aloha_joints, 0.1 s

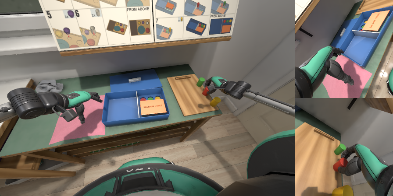R joints -6 76 -15 102 20 -31 64, 495 -458 67, 24 -5 -97, 95 -21 25, 32, tips 15 23 125, 23 69 126, 6 71 126, -10 40 66, -21 39 60. L joints 28 81 -43 136 52 -49 30, 383 202 144, 0 0 -100, -87 50 0, 96, tips 15 12 123, 21 -106 124, 4 -106 125, -13 -107 122, -28 -104 102. Torso joints 282. Base. Head -8 49. Camera 113 -11 567, 58 -9 -81, -14 -99 1
[0.487, 1.413, -0.747, 2.376, 0.913, -0.863, 0.523, 1.00, 0.015, 0.012, 0.123, 0.021, -0.106, 0.124, 0.004, -0.106, 0.125, -0.013, -0.107, 0.122, -0.028, -0.104, 0.102, -0.100, 1.318, -0.260, 1.788, 0.356, -0.533, 1.112, 0.34, 0.015, 0.023, 0.125, 0.023, 0.069, 0.126, 0.006, 0.071, 0.126, -0.010, 0.040, 0.066, -0.021, 0.039, 0.060, 0.282, 0.000, 0.000, 0.000, -0.140, 0.856]

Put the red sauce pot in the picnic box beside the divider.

[0.487, 1.413, -0.747, 2.376, 0.913, -0.863, 0.523, 1.00, 0.015, 0.012, 0.123, 0.021, -0.106, 0.124, 0.004, -0.106, 0.125, -0.013, -0.107, 0.122, -0.028, -0.104, 0.102, -0.100, 1.318, -0.260, 1.788, 0.357, -0.533, 1.111, 0.17, 0.017, 0.042, 0.119, 0.022, 0.063, 0.123, 0.006, 0.063, 0.122, -0.010, 0.040, 0.064, -0.021, 0.039, 0.058, 0.282, 0.000, 0.000, 0.000, -0.142, 0.853]
